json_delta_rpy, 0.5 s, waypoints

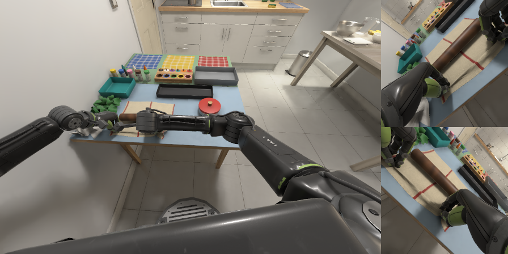R 471 107 15, -1 0 -100, 100 3 -1, 0, tips 15 49 120, 22 57 125, 4 55 125, -12 52 122, -28 53 109. L 512 293 16, 0 -1 -100, -93 37 0, 0, tips 16 -41 125, 21 -51 126, 6 -51 126, -13 -47 122, -27 -49 109. Base. Camera 95 -9 517, 60 -9 -79, -14 -99 0

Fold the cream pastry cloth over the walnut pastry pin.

{"right": {"position": {"x": 0.7, "y": -0.5, "z": 0.6}, "rotation": {"roll": 0.0, "pitch": 0.1, "yaw": -0.4}, "thumb": {"thumb_x": 3.4, "thumb_y": 20.4, "thumb_z": -11.5}, "index": {"index_x": -2.5, "index_y": -18.1, "index_z": -8.0}, "middle": {"middle_x": 0.5, "middle_y": -8.1, "middle_z": -4.0}, "ring": {"ring_x": 0.0, "ring_y": -0.2, "ring_z": 0.0}, "little": {"little_x": 0.1, "little_y": 0.6, "little_z": 0.0}}, "left": {"position": {"x": -0.3, "y": 1.4, "z": 0.7}, "rotation": {"roll": 0.3, "pitch": 0.3, "yaw": 0.1}, "thumb": {"thumb_x": 4.1, "thumb_y": -37.4, "thumb_z": -20.2}, "index": {"index_x": -1.9, "index_y": 22.1, "index_z": -10.3}, "middle": {"middle_x": -0.8, "middle_y": 11.5, "middle_z": -6.4}, "ring": {"ring_x": 0.0, "ring_y": 0.1, "ring_z": 0.0}, "little": {"little_x": 0.0, "little_y": 0.2, "little_z": -0.1}}, "base": {"forward": 0.2, "left": 0.0, "turn_left": 0.0}}
